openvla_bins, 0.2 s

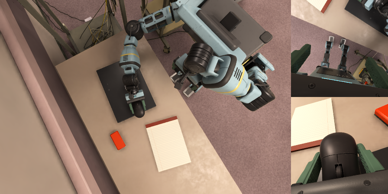R -43 82 1132, 24 89 38, -96 27 -4, 68. L 163 -84 749, 0 17 98, -65 -75 13, 110. Camera 1225, 0 -17 -98

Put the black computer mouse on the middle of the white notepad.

153 155 124 128 130 138 144 128 128 128 128 128 128 255
